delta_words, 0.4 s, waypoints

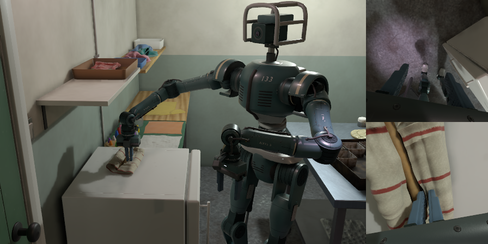R -266 737 1628, 0 100 0, 100 0 -9, 7. L 156 617 1088, 0 100 0, -65 0 76, 67. Base. Camera 773, 0 32 95, 100 0 0

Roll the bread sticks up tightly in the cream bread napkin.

R right 3 tipaway 0 close 7 B500500500
